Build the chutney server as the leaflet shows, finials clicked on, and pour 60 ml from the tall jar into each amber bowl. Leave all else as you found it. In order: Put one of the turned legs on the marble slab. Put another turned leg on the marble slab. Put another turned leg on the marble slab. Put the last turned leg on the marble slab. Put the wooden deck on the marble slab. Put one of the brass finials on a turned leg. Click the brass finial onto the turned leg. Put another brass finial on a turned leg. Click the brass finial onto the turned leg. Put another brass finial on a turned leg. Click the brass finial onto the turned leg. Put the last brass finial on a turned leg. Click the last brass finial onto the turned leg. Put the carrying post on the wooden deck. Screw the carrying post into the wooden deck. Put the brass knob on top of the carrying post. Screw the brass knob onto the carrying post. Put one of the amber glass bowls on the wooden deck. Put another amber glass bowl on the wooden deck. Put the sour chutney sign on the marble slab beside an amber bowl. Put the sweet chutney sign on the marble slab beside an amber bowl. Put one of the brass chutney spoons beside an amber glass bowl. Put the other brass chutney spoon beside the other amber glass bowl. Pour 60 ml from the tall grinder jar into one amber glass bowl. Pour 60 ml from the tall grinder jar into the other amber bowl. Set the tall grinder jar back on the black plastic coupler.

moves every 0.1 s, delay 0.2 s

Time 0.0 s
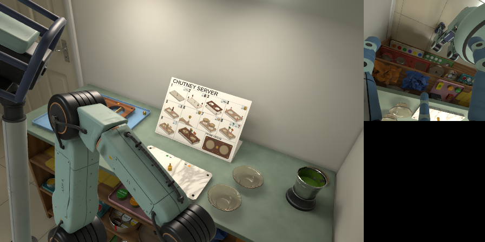C534 R509663316500600500420500560142t500418647i571541647m429541647e447581374

hold
R500498500
R500494499e499494498
R499489499e498487497
R499484499501500500500e497480495
R498479498501500499500e497478495
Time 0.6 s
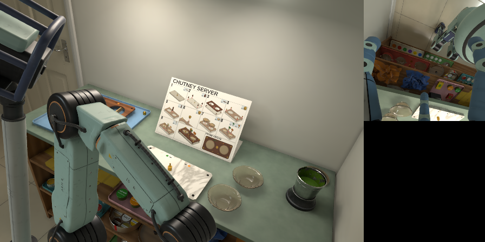C534 R509659316500600500420500560142t500418647i571541647m429541647e446579374

R498474497501500499500e496478496
R499473498e496479497
R500477499e498480497
R500482500501500500500e498480497
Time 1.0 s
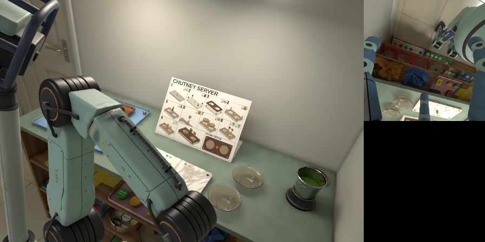C534 R508648315501600501420501560142t500418647i571541647m429541647e445569372

R500482500501500499500e498480497
R500481500e498480498
R500481500e499480498
R500480501501500500500e499480498
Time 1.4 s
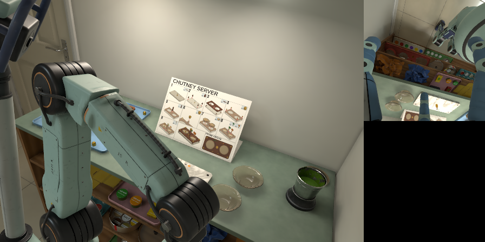C534 R508640315502600502420501560142t500418647i571541647m429541647e444561371

R501480501e499480499
R501480501501500499500e499479499
R501480502e499479499
R501479502501500499500e499479499
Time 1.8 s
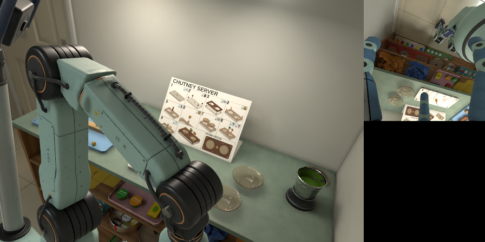C534 R509631316503600503420501560142t500418647i571541647m429541647e444552370

R502477503502500499500e500478499
R502478503e500477499
R503478503501500499500e499477499
R503477504502500498500e499476499
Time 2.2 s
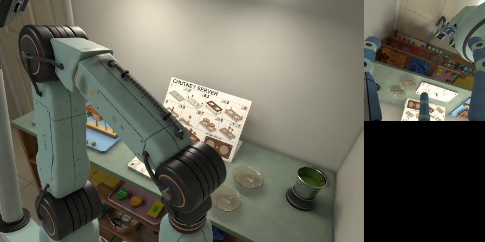C534 R509623317504600505420500560142t500418647i571541647m429541647e443542370

R503476505502500498500e499475498
R503479505502500499500e500474497
R503484504502500499500e501476496
R502491503e500485497
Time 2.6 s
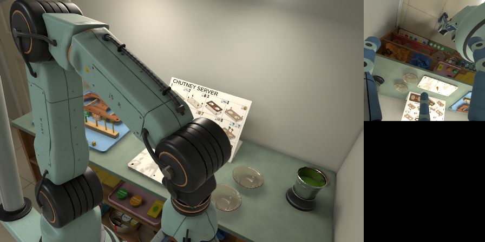C534 R511612319507599508420500560142t500418647i571541647m429541647e443532369

hold
hold
R499499498
hold
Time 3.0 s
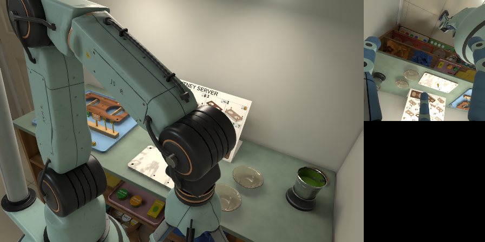C534 R511611319507599509420500560142t500418647i571541647m429541647e443528369

hold
B500501500
B500505502
B501511504
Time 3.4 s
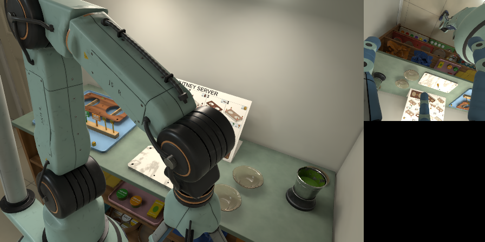C534 R511611319507599509420500560142t500418647i571541647m429541647e443528369

B501519506
B501525508
B501530509
B501532510
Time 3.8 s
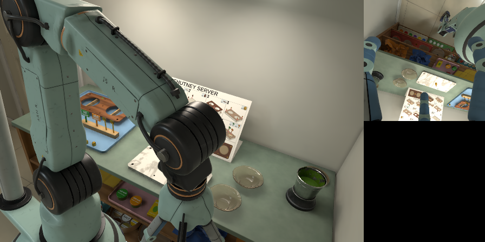C534 R507611325507599509419500558142t500418647i571541647m429541647e437528373

B501534511
B501533511
B501531510
B501526508
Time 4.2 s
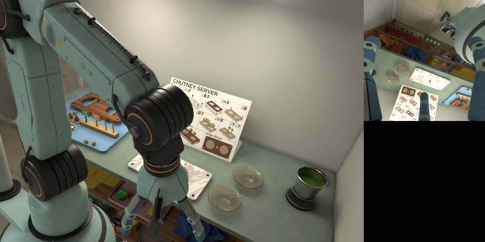C534 R496611336507599509417500556142t500418647i571541647m429541647e425528382

B500521507
B500515505
B500508503
B501504501
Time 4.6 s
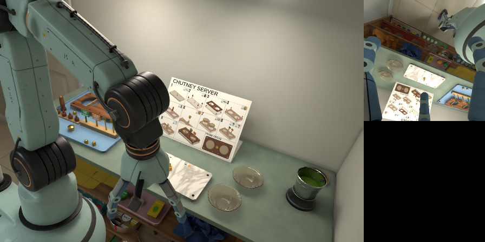C534 R488611343507599509416501554142t500418647i571541647m429541647e417528387

B501506502
B501513504
B502521506
B503527508
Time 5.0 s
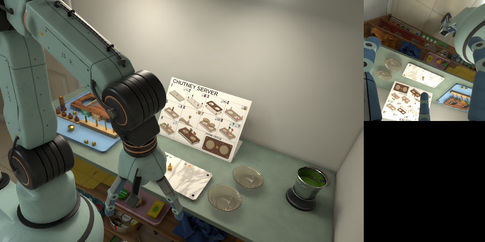C534 R487611345506599510415500553142t500418647i571541647m429541647e414528389

B503531509
B503533510
B504534510
B504532510
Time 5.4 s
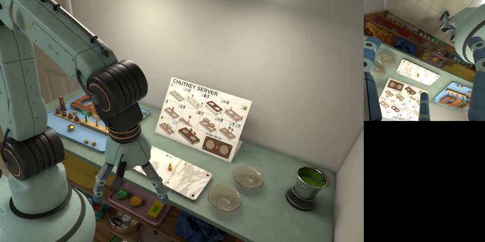C534 R477611355506599510414500551142t500418647i571541647m429541647e404528397

B503529509
B502525508
B502519506
B501511504
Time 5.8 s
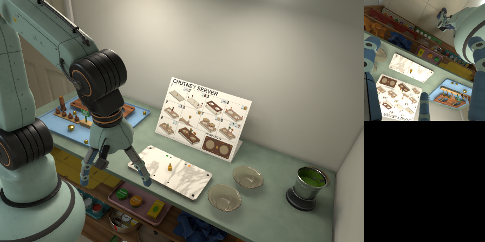C534 R467611365506599510413501549142t500418647i571541647m429541647e393528404

B500504501
hold
hold
hold
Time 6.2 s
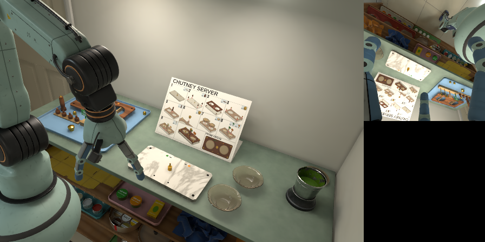C534 R465611367506599510412501548142t500418647i571541647m429541647e390528406

hold
hold
hold
R502497502500493500500t500505500i495497500m505497500
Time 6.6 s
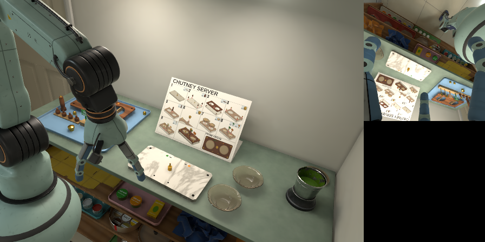C534 R465611367506599510412500548142t500418647i571541647m429541647e391528406

R504493506500485500500t500512500i490494500m510494500
R508492517500479500500i490494500m510494500
R511491529500476500500t500510499i491495499m509495499
R510492542499475500500t500507500i491495500m509495500
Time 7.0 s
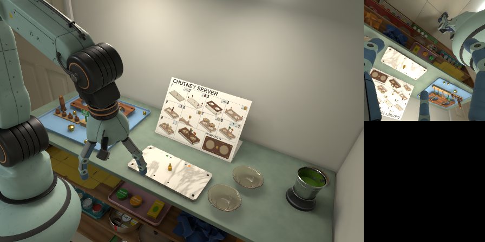C534 R468608372503599511403501526125t500429647i561535647m439535647e391528405

R506494550499475500500t500506500i490495500m510495500
R502496553500473500500t500505500i490494500m510494500
R499497554500470500500t500506500i490494500m510494500
R496498553500472500500t500507500i490494500m510494500
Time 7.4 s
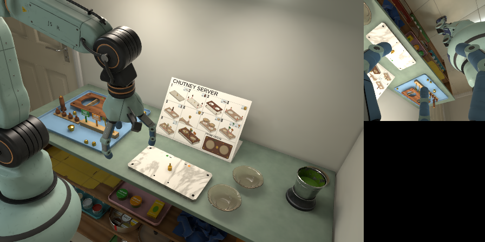C534 R471606393499600509401500486103t500437647i550529647m450529647e388528405

R493499553501474500500t500508500i490494500m510494500
R489499552501476500500t500509500i490494500m510494500
R485499552501477500500t500509500i490494500m510494500
R482499551501479500500t500509500i489494500m511494500
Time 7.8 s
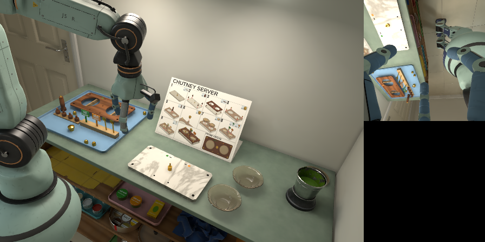C534 R467605416496600507414500450079t500447647i538522647m462522647e385528402

R478499550501480500500t500510500i489494500m511494500
R475499547501481500500t500512500i489494500m511494500
R472500545501481500500t500512500i490494500m510494500
R469500542501481500500t500512500i495497500m505497500
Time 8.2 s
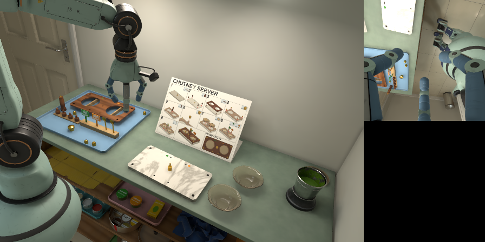C534 R460605435494600505430500428055t500457647i528516647m472516647e384528398

R466500541501481500500t500512500i496498500m504498500
R462499539501481500500t500504499i495497498m506497498
R459499536501481500500t500514495i480488490m520488490
R457500532501480500500t500504499i495497498m505497498
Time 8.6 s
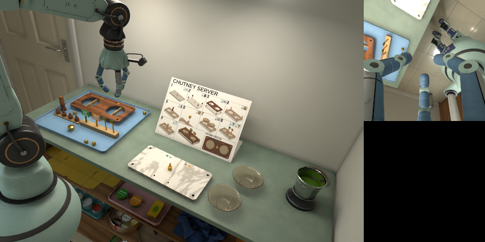C534 R445604453494600503454500411036t500471647i521512647m479512647e386527393

R455500528500479501500t500515495i485491492m515491492
R452500525500478501500t500498503i511506505m489506505
R451500522501477500500
R450499518501474500500
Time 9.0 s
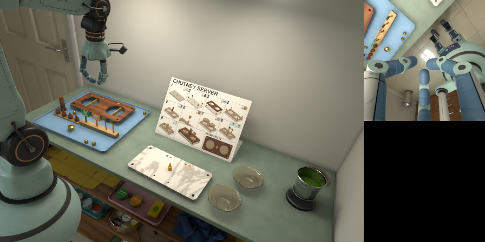C534 R426604466494600500484499401009t500482643i509505641m492505641e389527390

R449499513501471501500i506504502
R447500510501467501500
R447500506501464500500m499501500
R450500502500461500500
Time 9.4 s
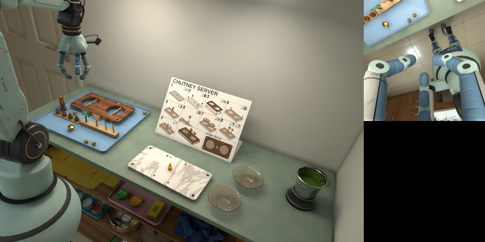C534 R402604473496600498534500406032t500475647i521512646m479512647e394528389

R456501502500461500500
R463501512501463501500
R467501525501464501500
R468501536501465501500
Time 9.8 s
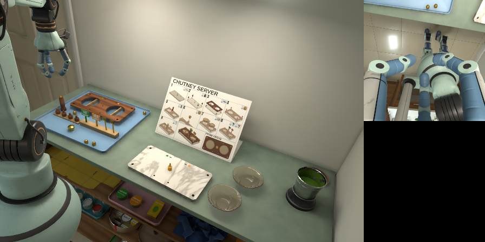C534 R385604475498600497575499434033t500475647i521512647m479512646e397527393

R467501541501464500500
R467501542501464500500
R467502541501465501500
R467502541501465501500
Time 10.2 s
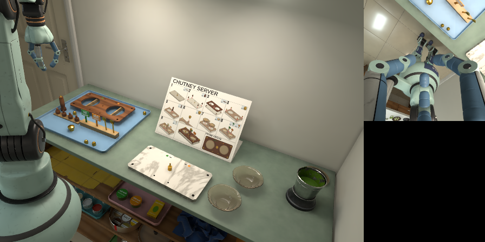C534 R370604495500600497599499488033t500475647i521512647m479512646e394529411

R467502542501464501500
R467502543501464501500
R467503543502464501500
R467503542502466501500
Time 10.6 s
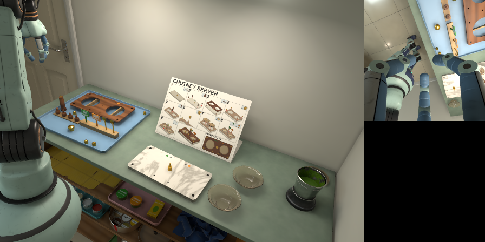C534 R358605511501600498594500535033t500475647i521512647m479512646e386535431

R468503541501470501500
R469504540501476501500
R472505536501483501500
R479505527501489501500
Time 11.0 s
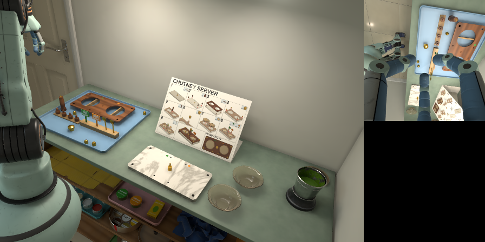C534 R344606529501600499569500572033t500475647i521512647m479512646e375546449

R487505517501493501500
R494503507
hold
hold
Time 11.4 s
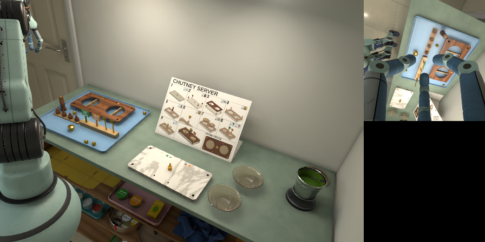C534 R338608538500600500560500580033t500475647i521512647m479512646e370555458

R500499500500500500500
hold
R501504502
R503510505500499500500
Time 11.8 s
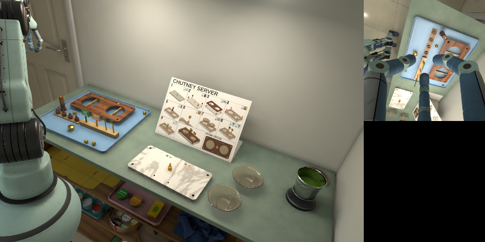C534 R338608538500600500560500580033t500475647i521512647m479512646e370555458

R506520509500497500500
R507532512500494500500
R508542513500491500500
R507546512500490500500
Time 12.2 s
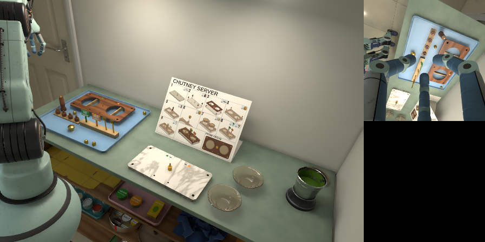C534 R340619542500600500555500584033t500475647i521512647m479512646e371557460

R507549512500490500500
R507550511501489500500
R506549510501489500500
R506549509501489500500
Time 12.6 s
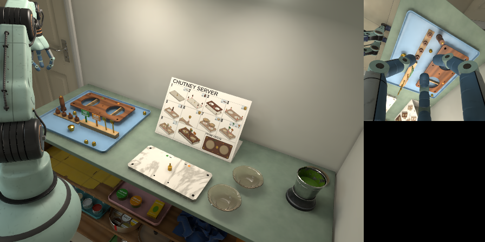C534 R344640547500600500541500591033t500475647i521512647m479512646e371562465

R505551508500489500500
R504550508500489500500
R503550507501489500500
R503551505501489500500
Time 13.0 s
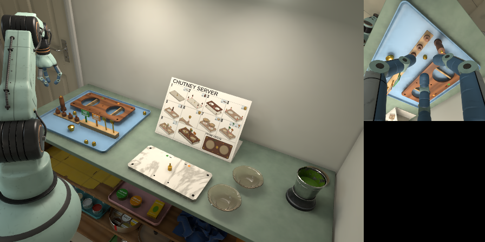C534 R346662550500600500525500597033t500475647i521512647m479512646e371570471

R503548503500491500500
R502545502500492500500
R501537502500493500500
R500526501
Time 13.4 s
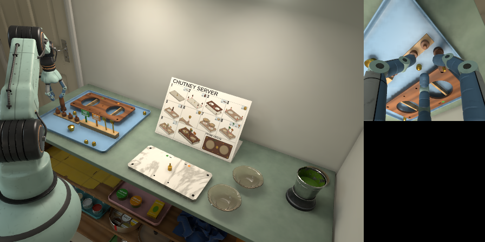C534 R347682552500600499511501599033t500475647i521512647m479512646e370580477

R500515500501499500500
R500506500
R500501500
hold
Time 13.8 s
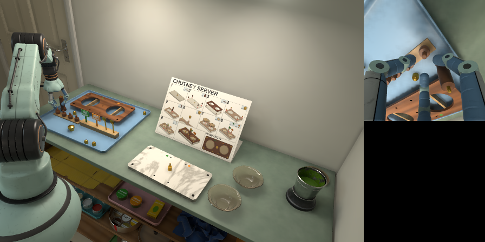C534 R347688552501600500509500600033t500475647i521512647m479512646e369584479

hold
R497505499
R495511497500499501500
R496516498
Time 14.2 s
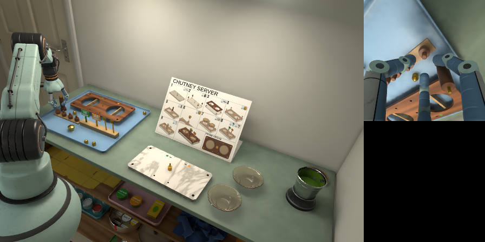C534 R346690551500600500509500600033t500475647i521512647m479512646e369585479

R498517500500500500500
R500516500
R500514500
R500508500
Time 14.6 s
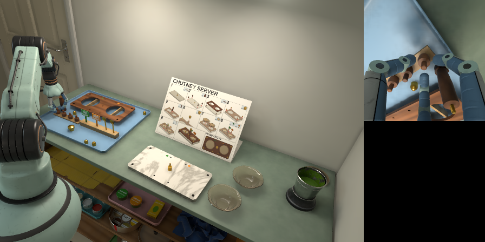C534 R345696551500600500509500600033t500475647i521512647m479512646e368589480

hold
hold
Rt500506500i496497500m504498500
hold
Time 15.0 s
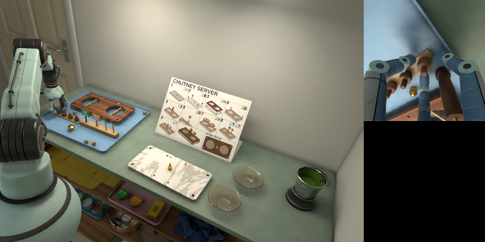C534 R345698551500600500509500600033t500476647i521512647m479512646e368590481

Rt500506500m504498500
Rt500506500i495498500m504497500
Rt500506500i496498500m504497500
Rt500501499i495498500m504497500
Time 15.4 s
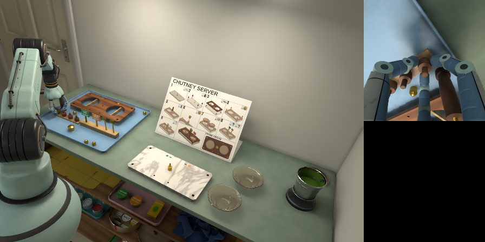C534 R345698551500600500509500600022t500482647i517510647m483510647e368590480

Rt500506497i493496497m507496497
Rt500512494i487492492m513492492
R500500500t500517492i481489488m519489488
R500493499t500516492
